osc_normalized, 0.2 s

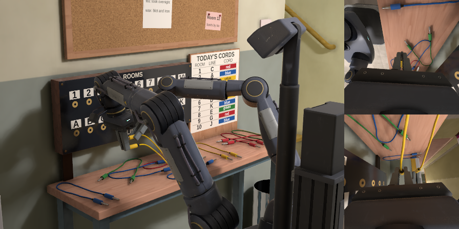R 512 108 153, -3 75 -67, -100 -4 0, 12. L 455 196 148, -1 -26 -97, 100 -3 0, 5. Base. Camera -757 1141 630, 70 -67 -24, -69 -72 0

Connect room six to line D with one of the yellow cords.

[0.000, -0.075, 0.013, 0.000, 0.000, 0.000, 1.00, 0.001, -0.068, 0.013, 0.000, 0.000, 0.000, 1.00, 0.000, 0.000, 0.000]
